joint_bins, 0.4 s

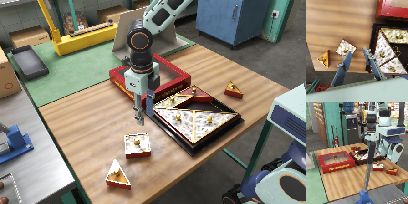R joints -46 44 10 93 -10 44 36, 353 428 114, 0 -1 -100, 42 -91 1, 44. Torso joints 410. Camera -163 701 656, 66 -39 -64, -52 -85 -2

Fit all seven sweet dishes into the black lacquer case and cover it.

110 147 126 104 127 134 145 81 128
